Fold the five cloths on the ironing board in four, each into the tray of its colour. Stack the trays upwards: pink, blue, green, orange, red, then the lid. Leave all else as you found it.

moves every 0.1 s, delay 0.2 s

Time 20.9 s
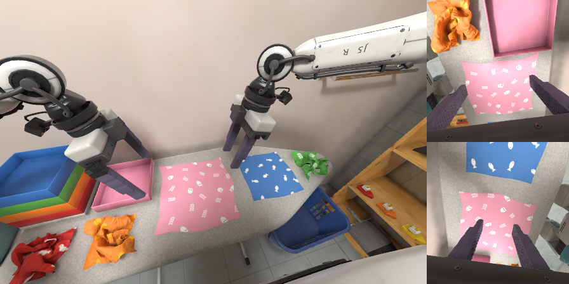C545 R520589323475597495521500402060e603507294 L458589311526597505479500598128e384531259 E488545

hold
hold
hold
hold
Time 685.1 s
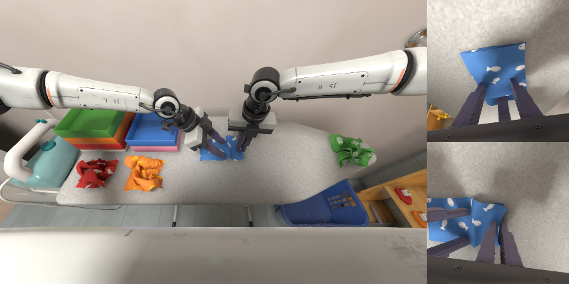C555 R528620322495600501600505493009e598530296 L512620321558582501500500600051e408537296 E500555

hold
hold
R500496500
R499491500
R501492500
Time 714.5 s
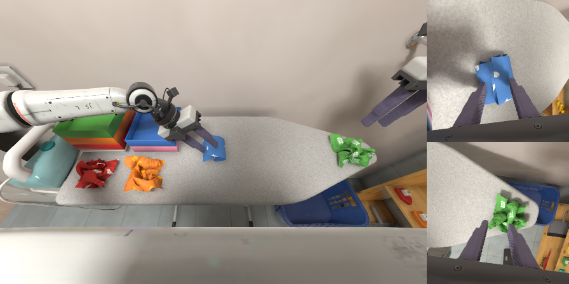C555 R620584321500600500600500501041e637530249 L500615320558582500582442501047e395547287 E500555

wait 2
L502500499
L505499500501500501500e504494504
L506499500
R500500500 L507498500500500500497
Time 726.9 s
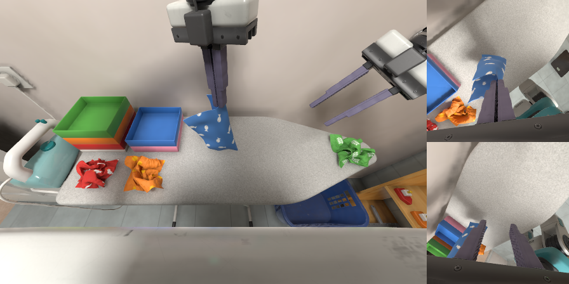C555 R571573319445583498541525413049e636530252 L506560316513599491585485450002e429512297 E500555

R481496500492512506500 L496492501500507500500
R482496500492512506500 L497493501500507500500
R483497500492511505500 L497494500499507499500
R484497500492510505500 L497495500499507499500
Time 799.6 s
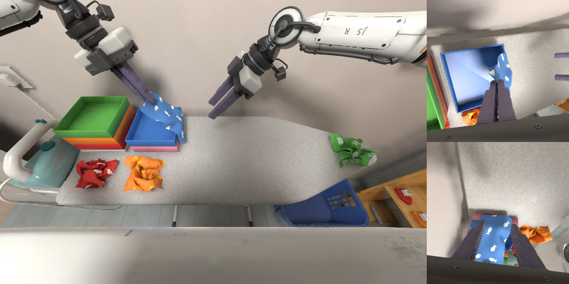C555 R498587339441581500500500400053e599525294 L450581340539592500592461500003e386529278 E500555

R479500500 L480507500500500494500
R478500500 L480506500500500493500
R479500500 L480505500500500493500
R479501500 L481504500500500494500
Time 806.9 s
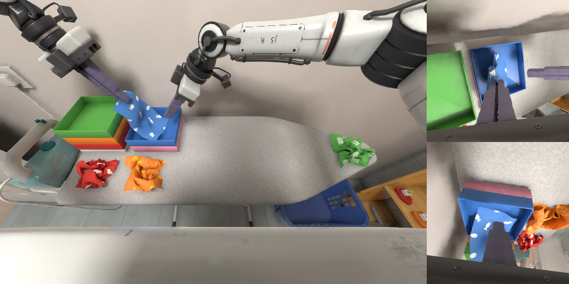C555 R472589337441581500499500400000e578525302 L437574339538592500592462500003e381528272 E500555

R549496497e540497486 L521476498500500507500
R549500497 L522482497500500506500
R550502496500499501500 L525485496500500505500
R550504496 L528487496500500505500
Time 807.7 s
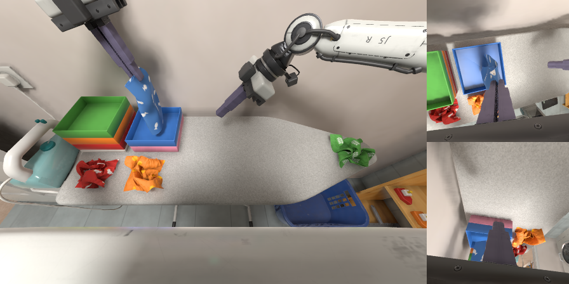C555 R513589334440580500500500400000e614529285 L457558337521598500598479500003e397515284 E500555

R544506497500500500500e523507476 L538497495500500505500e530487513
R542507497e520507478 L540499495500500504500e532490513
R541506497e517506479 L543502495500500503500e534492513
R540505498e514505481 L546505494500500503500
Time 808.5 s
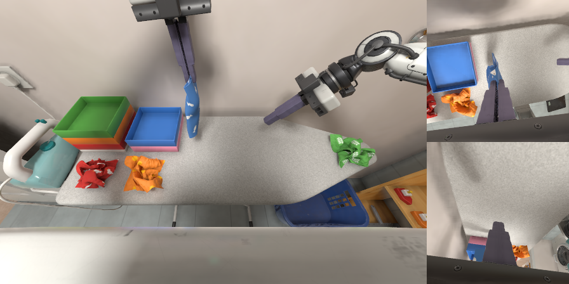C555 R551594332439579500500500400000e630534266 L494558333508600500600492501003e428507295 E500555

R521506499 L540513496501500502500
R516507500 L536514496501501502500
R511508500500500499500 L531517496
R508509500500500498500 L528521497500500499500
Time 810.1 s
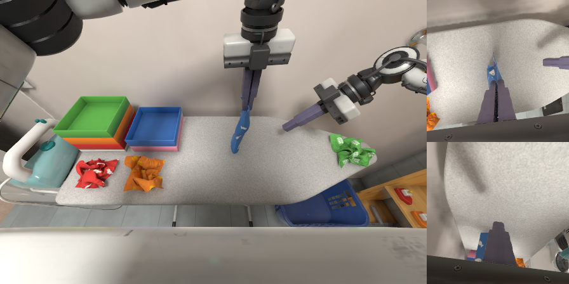C555 R565602331441581500500500400000e633537262 L527576329507600500600493500003e453513299 E500555

R489502501500500498500 L480509500500500495500
R488502501500500498500 L479510500500500494500
R488502500500500497500e495495509 L479511500500500494500
R487502500500500497500e495493508 L478512501499500494500
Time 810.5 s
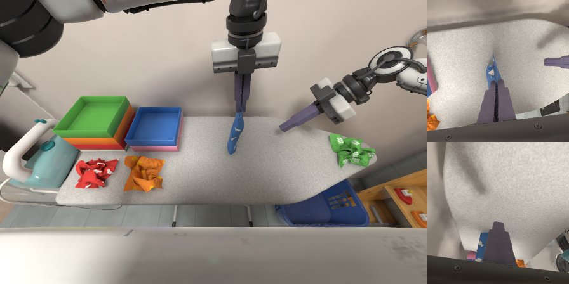C555 R562602331443582500500500400000e632537264 L520579329513599500599487500003e440515300 E500555

R487502501500500497500 L477513500500500494500
R486502500500500497500 L476515500500500495500
R485501500500500497500 L476516500500500495500
R485502500500500496500 L476517500499500495500
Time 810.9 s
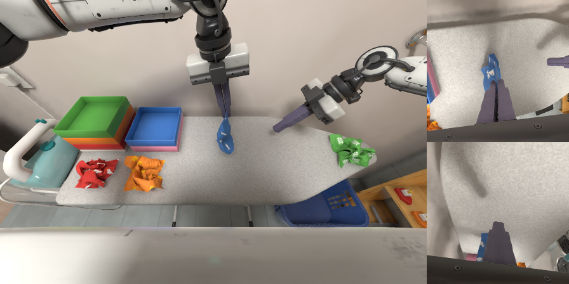C555 R556603332447585500500500400000e629534268 L511584329522597501597478500003e424520299 E500555

R484502500500500496500 L476518500499500496500
R483502500500500496500 L478519500500500496500
R483503500500500495500 L480521500500500496500
R483503500500500495500 L480522500500500497500
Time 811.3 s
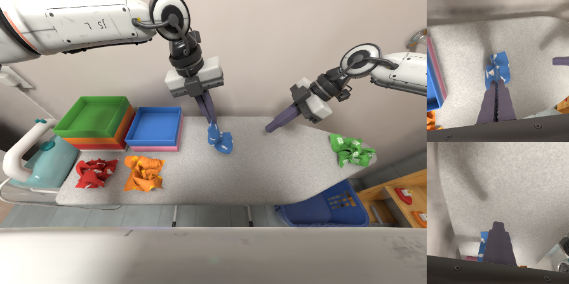C555 R550604332452588500500500400000e626533273 L500592329529596500596471500003e411527296 E500555

R483504500500500495500 L482522500500500497500e480512491
R482505500500500495500 L484522500500500497500e484510492
R482505500500500494500 L486522500500500498500
R481506500500500494500 L489522500
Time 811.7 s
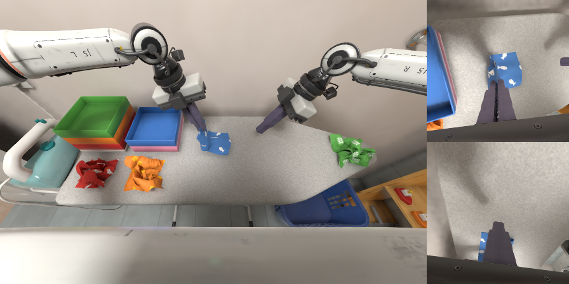C555 R541606332460592500500500400000e620531279 L491603329534594500594466500003e402533292 E500555

R481506500500500495500 L491521500
R482507500500500495500 L493519500
R489505500 L496512500
R496502500501500499500
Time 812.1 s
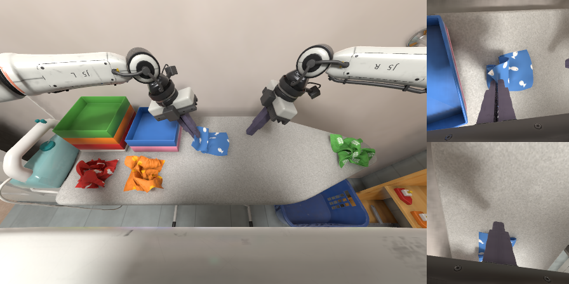C555 R534609331467594499500499400000e612529287 L487611329535594500594465500003e399537291 E500555

hold
hold
L500500500500500499500
hold
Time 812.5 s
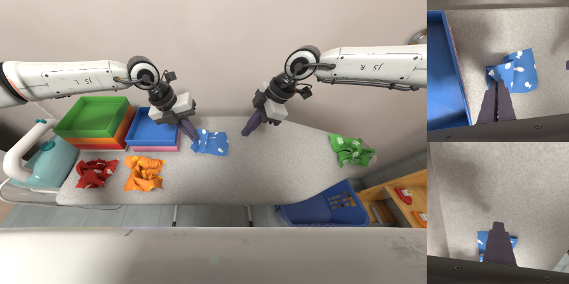C555 R532610331469595500500500400000e611528287 L486613329535594500594465500003e399538290 E500555

R498500500
R490501500500500502500
R482502500499500504500
R477503500499500505500e493503506
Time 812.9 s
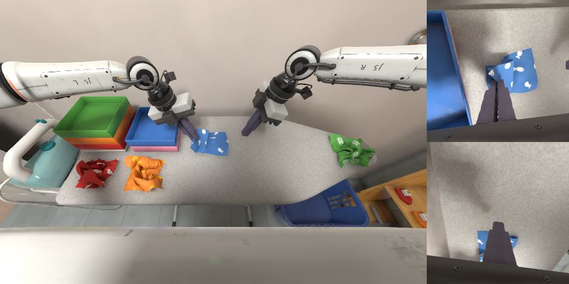C555 R531610331469595500500500400000e610529288 L486613329536593500593464500003e399538290 E500555

R475505499500500506500e491503507
R475507499500499507500
R475509499500500506500
R476510498500500504500
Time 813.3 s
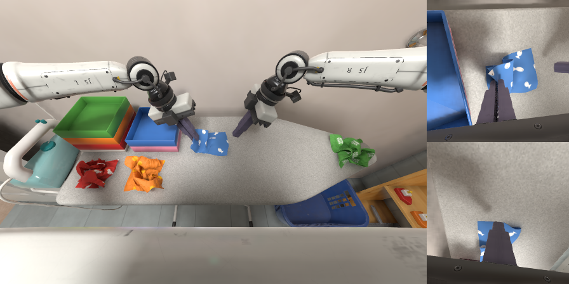C555 R521612331461592499500499400000e607531291 L486613329536593500593464500003e399538290 E500555

R479512498
R486515499
R494515500
R499509500
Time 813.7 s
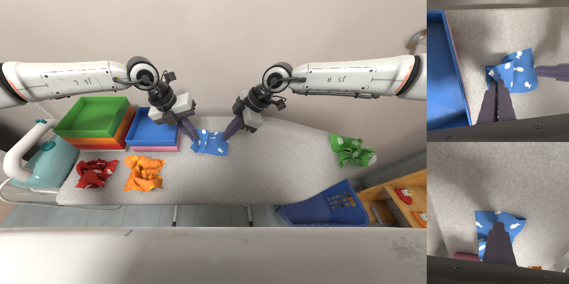C555 R511617331457590499501499400000e601535294 L486613329536593500593464500003e399538290 E500555

R500503500
hold
hold
hold
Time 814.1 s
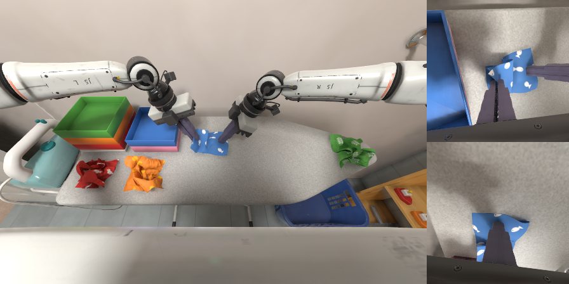C555 R510620330457590499501499400000e601536295 L486613329536593500593464500003e399538290 E500555

hold
R500501500
hold
R499501500
R499501500
hold
R500501500
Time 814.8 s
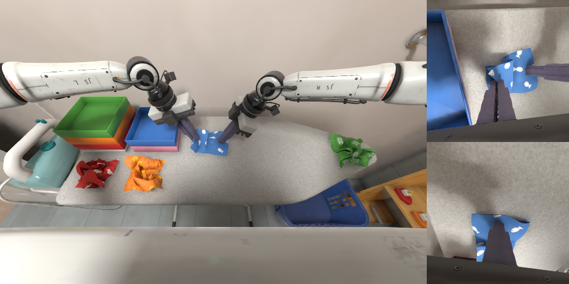C555 R510620330457590499501499400000e601536295 L486613329536593500593464500003e399538290 E500555

hold
hold
hold
R499502500
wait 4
R499502499
R500501496
R500501494
R499502493
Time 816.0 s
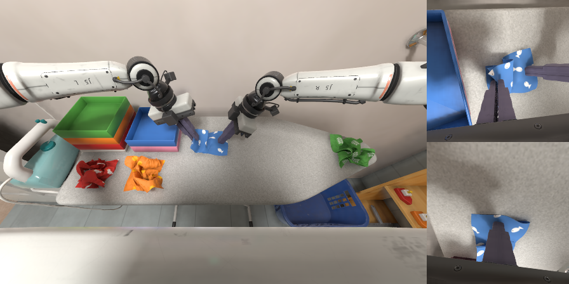C555 R510620330457590499501500400000e601536295 L486613329536593500593464500003e399538290 E500555

R499502493
R500502493
R501502492
R501502492
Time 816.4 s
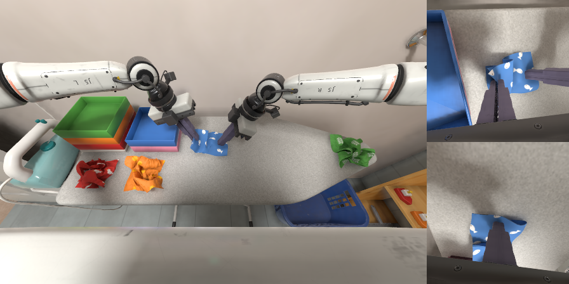C555 R510620328456590500501500400000e602536294 L486613329536593500593464500003e399538290 E500555

R500502494
R500502496
R500502497
hold
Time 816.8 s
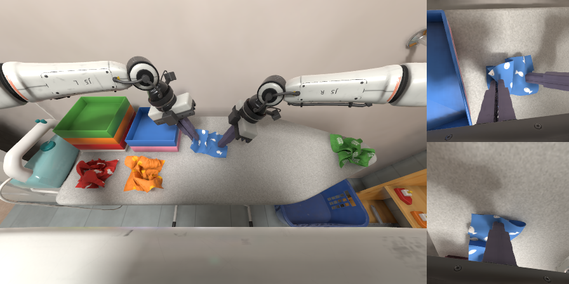C555 R510620326456590500501500400000e602535294 L486613329536593500593464500003e399538290 E500555

hold
R500502498
R500502495
R500502493
R500502492
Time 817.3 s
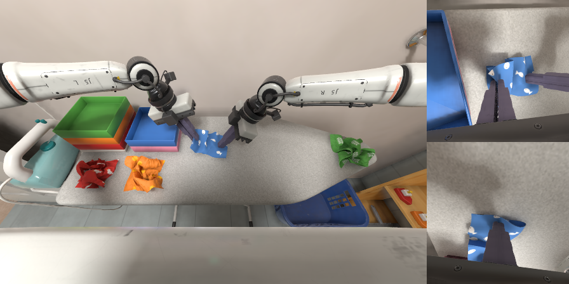C555 R510620325456590500501500400000e603535294 L486613329536593500593464500003e399538290 E500555

R500502492
R500502492
R500502493
hold
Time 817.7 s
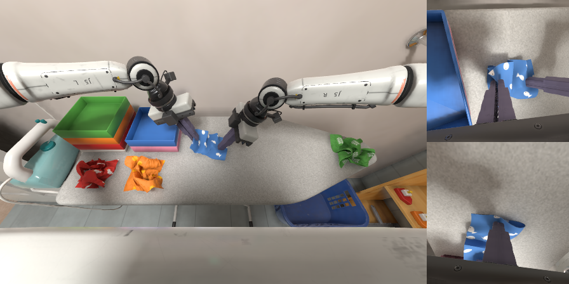C555 R510620322456590500501500400000e604535293 L486613329536593500593464500003e399538290 E500555

hold
hold
R502494499500500500500
R503489498
R503487497
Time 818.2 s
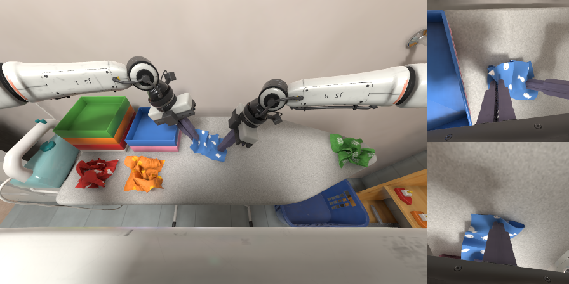C555 R510620321457590500501500400000e604534293 L486613329536593500593464500003e399538290 E500555

R502489496
R501492493
R500496489
R499499488
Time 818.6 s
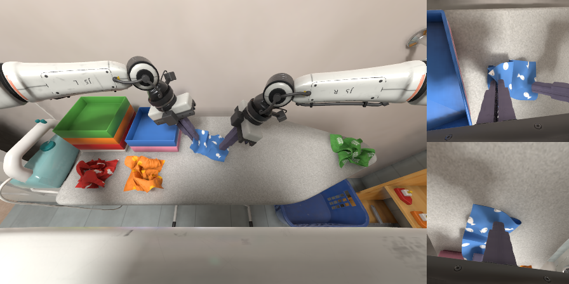C555 R511615319456590500501500400000e606532291 L486613329536593500593464500003e399538290 E500555

R499501488
R499505489
R498508491
R498511493
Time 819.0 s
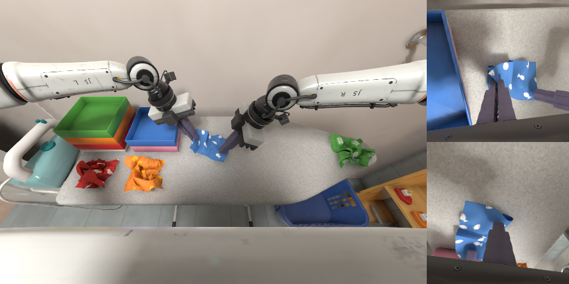C555 R511615314457590500501500400000e607532290 L486613329536593500593464500003e399538290 E500555

R499512495
R499508497
hold
hold
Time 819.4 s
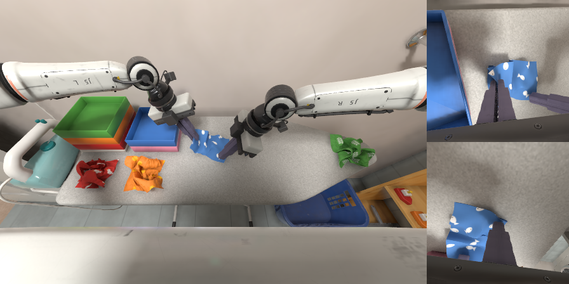C555 R510620312457590500501500400000e607533291 L486613329536593500593464500003e399538290 E500555

hold
R500501501
hold
R500501500
R499501500
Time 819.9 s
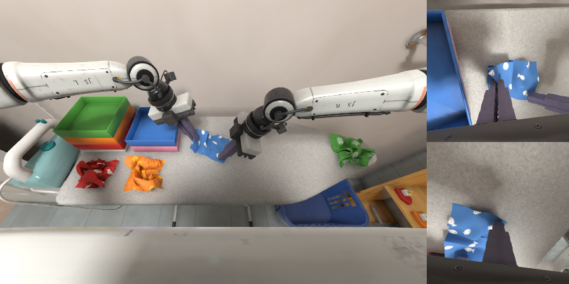C555 R510620312456590500501500400000e607534291 L486613329536593500593464500003e399538290 E500555

hold
R500501500
R500501500
hold
hold
hold
R499502500
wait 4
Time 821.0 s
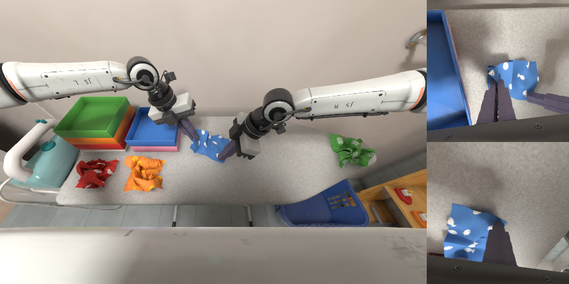C555 R510620312457590500501500400000e606534291 L486613329536593500593464500003e399538290 E500555

R502501501
R505502503
R507502504
R509503505
R509504505
R509505505
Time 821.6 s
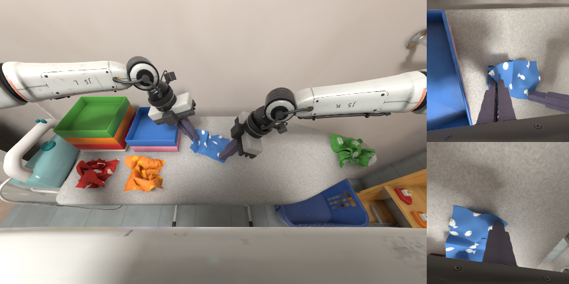C555 R512621313456590500501500400000e608534290 L486613329536593500593464500003e399538290 E500555

R509505506
R510506506
R511506506
R512507506
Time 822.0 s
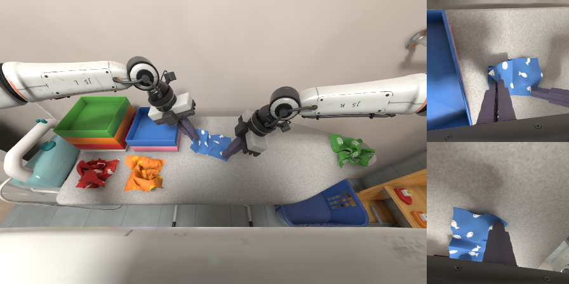C555 R514621315455590500501500400000e610535289 L486613329536593500593464500003e399538290 E500555

R512507506
R512508506
R510508505
R508508503
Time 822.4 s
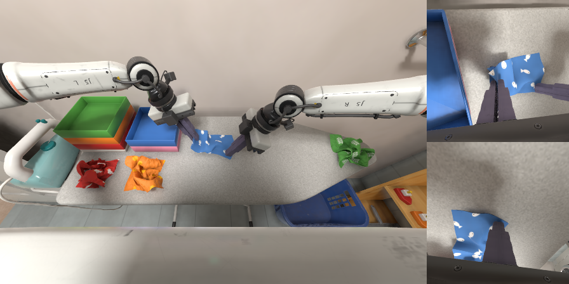C555 R518621318455589500501500400000e612536288 L486613329536593500593464500003e399538290 E500555

hold
hold
R507494503500501498515
R513486506499501498530
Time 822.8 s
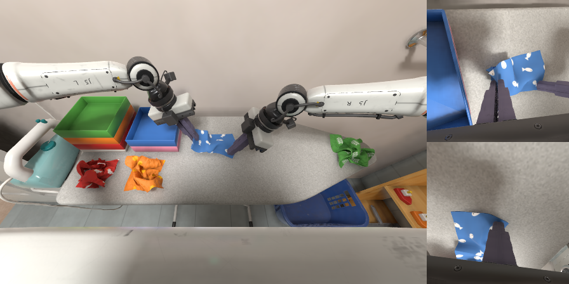C555 R518621318455589500501500400000e613536287 L486613329536593500593464500003e399538291 E500555

R511482507500500498500
R510483506
R505489503
R502497501 L500501500
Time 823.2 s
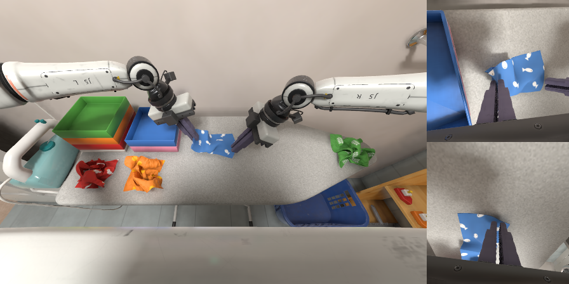C555 R523615320457590500500500400027e615533285 L486613329536593500593464500003e399538290 E500555

hold
hold
hold
hold
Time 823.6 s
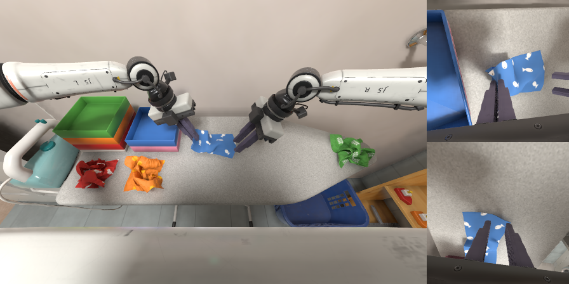C555 R524613320457591500500500400030e615533284 L486613329536593500593464500003e399538290 E500555

R502497501502497501500 L499489500500500501500
R503493503504493503503 L499477501500500502500
R504490503505490504500 L498472501500500502500
R504490504505489504505 L497473500500500502500
R502491504506489504500 L496475501500500503500
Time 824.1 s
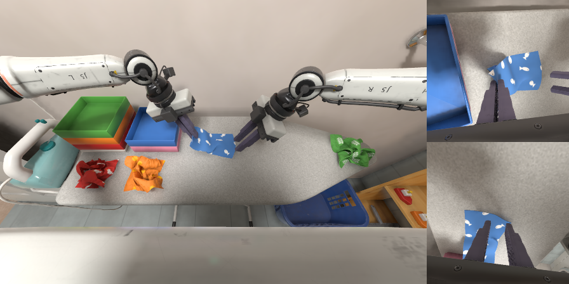C555 R525611321455589500507504400030e617533282 L486607329534594500594466500003e399534290 E500555

R501491504506489504500 L495476501
R500491505507488504500 L494477501
R498490507508488505500 L492478502
R497490507509488506500 L490479502
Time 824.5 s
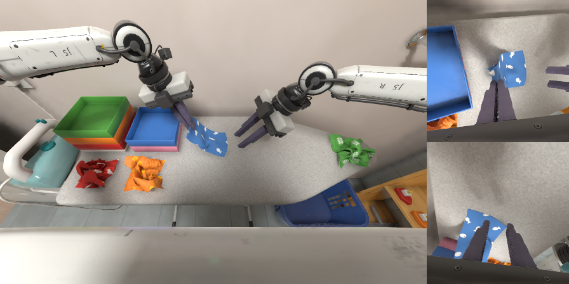C555 R525607323450586500524514404035e620535280 L484596329531595501595469501003e399529289 E500555

R497490508509487507500 L488480502
R497490509509487507500 L486482503500500501500e495490494
R497491509509487506500 L485485502
R496492509510487506500e500505500 L485491502500500499500
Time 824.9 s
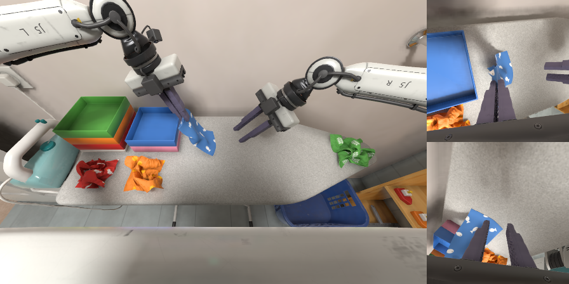C555 R524602326442581501539529413035e621538279 L479587330531595501595469500003e396526287 E500555

R494493508511487507500e500505500 L485496502500500497500
R493494509512488507500 L485500501500500496500
R492495509512488506500 L485503501500500495500
R491496509512488506500 L484505500499500495500
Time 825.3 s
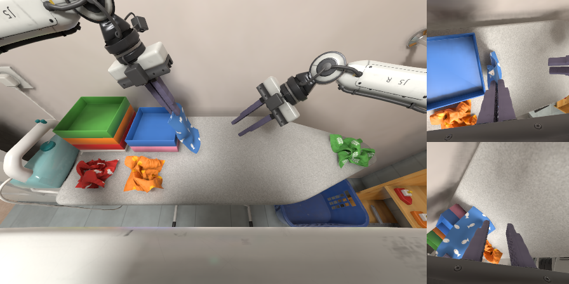C555 R522599330434575501551546428035e621541279 L473583331533594501594467501003e391526283 E500555

R488496508512488507500 L483506500499500495500
R488496509512489507500 L483506501500500494500
R487496508512489506500 L483507501500500494500
R486497507512489506500 L482508500500500494500
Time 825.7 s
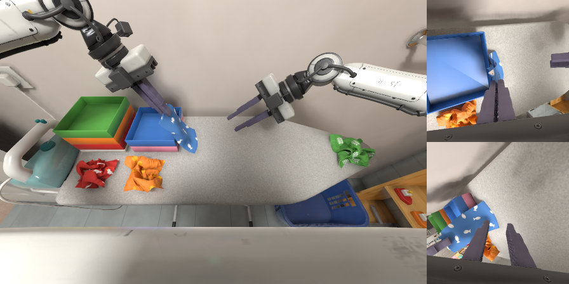C555 R517597334425567501558565450035e619545280 L465586331542591500591458501003e385531277 E500555

R486498507512490506500 L482509500500500494500
R485500506512491506500 L481510500500500494500
R485501506512492506500 L480512500500500493500
R483502506512492506500 L480513500500500493500
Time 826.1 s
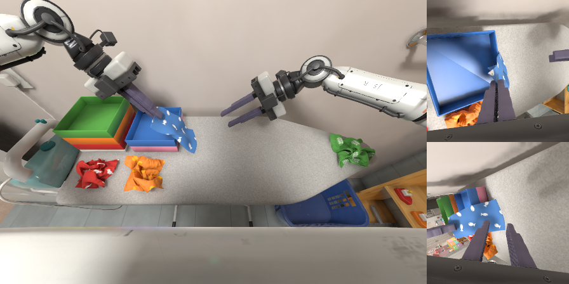C555 R511596337420560500557577472035e616551283 L457590331550587500587450501003e379535270 E500555

R482502506512492506500 L481514500500500493500
R481503504511493505500 L482514500500500493500
R482503504510494505500 L484513501500500494500
R480504504506496503500 L486512500500500495500
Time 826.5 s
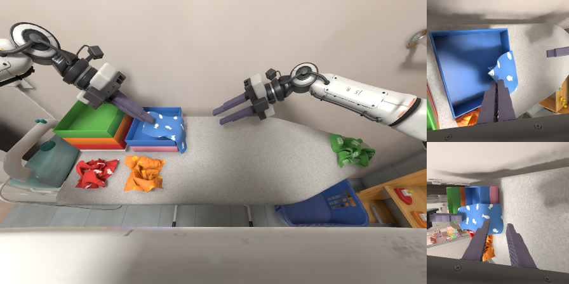C555 R504597340415553500553584491035e612557285 L449595331558581500581442501003e375540264 E500555

R480505504e486502510 L489511500500500496500
R487503502e491499507 L493507500
Re498498502 L498502500500500499500
hold
